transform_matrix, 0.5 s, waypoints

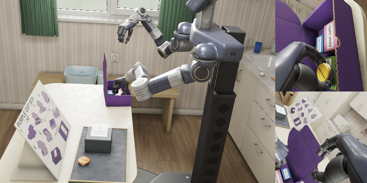R 420 -381 1177, 22 27 -94, 61 71 35, 34, tips 15 22 124, 23 71 125, 6 72 125, -10 40 65, -21 39 59. L 445 -204 884, 28 20 -94, -57 82 0, 37, tips 15 -18 124, 24 -70 125, 6 -70 125, -10 -43 56, -22 -42 51. Base. Camera 519 1554 1747, -10 -90 -43, -99 7 7
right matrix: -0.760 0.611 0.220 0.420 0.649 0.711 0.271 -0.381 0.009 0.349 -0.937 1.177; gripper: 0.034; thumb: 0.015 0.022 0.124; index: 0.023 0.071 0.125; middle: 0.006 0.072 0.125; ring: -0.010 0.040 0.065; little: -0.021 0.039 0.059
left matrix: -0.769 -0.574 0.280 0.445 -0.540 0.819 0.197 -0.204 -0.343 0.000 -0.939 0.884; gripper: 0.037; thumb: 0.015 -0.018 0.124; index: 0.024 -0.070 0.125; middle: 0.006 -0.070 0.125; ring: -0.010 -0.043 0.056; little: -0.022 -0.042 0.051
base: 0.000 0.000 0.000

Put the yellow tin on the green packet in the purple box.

right matrix: -0.760 0.611 0.221 0.420 0.650 0.711 0.269 -0.381 0.007 0.349 -0.937 1.176; thumb: 0.015 0.023 0.124; index: 0.023 0.070 0.125; ring: -0.010 0.040 0.066; little: -0.021 0.039 0.058
left matrix: -0.770 -0.575 0.277 0.445 -0.539 0.818 0.200 -0.203 -0.342 0.005 -0.940 0.881; gripper: 0.049; thumb: 0.015 -0.012 0.125; index: 0.024 -0.078 0.125; middle: 0.006 -0.077 0.125; ring: -0.010 -0.043 0.057; little: -0.021 -0.041 0.052
base: 0.000 0.000 0.001
